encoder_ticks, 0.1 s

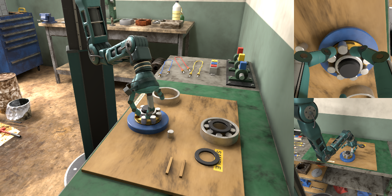R joints -24 8 108 -12 -77 -163, 454 140 82, 0 0 -100, -100 -9 0, 90, tips 0 -24 152, 21 12 153, -97 56 135. Torso joints 782. Base. Camera 1130 -70 502, -85 27 -46, 31 95 -1
1776,2135,3271,1907,1172,198,90,0,-24,152,21,12,153,-97,56,135,782,0,0,2048

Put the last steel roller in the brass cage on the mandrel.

1760,2184,3247,1894,1143,212,90,0,-24,152,21,12,153,-98,56,135,782,0,0,2048
